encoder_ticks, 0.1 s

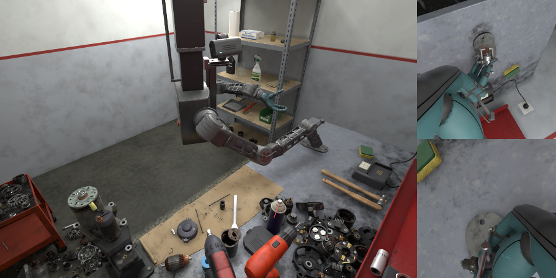R joints 49 6 -26 61 23 -67 123, 777 -95 965, 53 72 -44, 26 -64 -73, 18, tips 15 29 124, 20 59 125, 5 65 125, -12 59 121. L joints 64 49 -63 126 32 -46 -132, 571 35 1209, 74 -58 34, -27 21 94, 96, tips 15 12 123, 21 -106 124, 4 -106 125, -13 -107 122. Torso joints 374. Base. Camera -130 -1096 1768, 16 81 -56, 98 -20 -2
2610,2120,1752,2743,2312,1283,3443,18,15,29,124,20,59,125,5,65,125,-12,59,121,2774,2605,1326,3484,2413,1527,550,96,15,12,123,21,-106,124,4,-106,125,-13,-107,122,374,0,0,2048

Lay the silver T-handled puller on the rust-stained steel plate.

2606,2119,1767,2728,2334,1295,3432,3,16,49,117,20,51,122,5,55,120,-12,56,120,2774,2604,1326,3483,2413,1527,550,96,15,12,123,21,-106,124,4,-106,125,-13,-107,122,374,0,0,2048
